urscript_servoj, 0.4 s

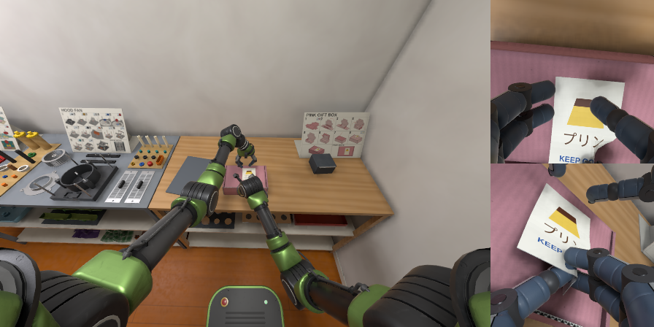R joints -27 10 100 1 -79 66, 638 -30 108, 81 -24 -53, 26 -66 70, 0, tips 0 -5 143, 12 2 144, -12 2 145. L joints -14 50 47 38 -85 103, 730 -3 125, 5 1 -100, -1 -100 -1, 30, tips 0 24 145, 12 -23 146, -12 -23 147. Torso joints 637. Base. Head 0 48. Camera 114 0 822, 67 0 -74, 0 -100 0
servoj([-0.4662, 0.1798, 1.7377, 0.0152, -1.3760, 1.1577]) # right
rq_move(255) # right
set_thumb([0.000, -0.005, 0.143]) # right
set_index([0.012, 0.002, 0.144]) # right
set_middle([-0.012, 0.002, 0.145]) # right
servoj([-0.2372, 0.8705, 0.8202, 0.6625, -1.4838, 1.7920]) # left
rq_move(194) # left
set_thumb([0.000, 0.024, 0.145]) # left
set_index([0.012, -0.023, 0.146]) # left
set_middle([-0.012, -0.023, 0.147]) # left
set_torso([0.637])
set_base([0.000, 0.000, 0.0000])
set_head([0.0009, 0.8374])

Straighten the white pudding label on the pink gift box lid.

servoj([-0.4655, 0.1786, 1.7359, 0.0162, -1.3772, 1.1589]) # right
set_thumb([0.000, 0.007, 0.137]) # right
set_index([0.012, -0.013, 0.135]) # right
set_middle([-0.012, -0.009, 0.139]) # right
servoj([-0.2625, 0.9018, 0.6690, 0.6730, -1.3877, 1.7509]) # left
rq_move(193) # left
set_thumb([0.000, 0.025, 0.145]) # left
set_base([0.000, 0.000, -0.0001])
set_head([0.0027, 0.8379])
